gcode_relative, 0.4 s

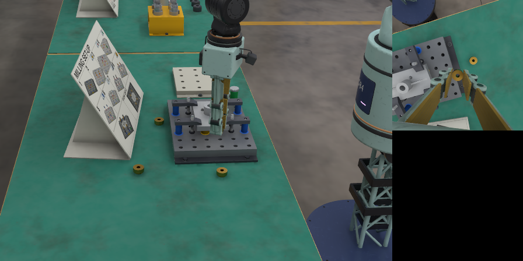R 666 276 120, 1 1 -100, 41 91 2, 29. Camera 902 1644 904, -11 -86 -50, -99 11 3

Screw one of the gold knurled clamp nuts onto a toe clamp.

G91 G1 X-35.5 Y-68.7 Z1.4 A0.0 B-0.3 C16.0 S0.0
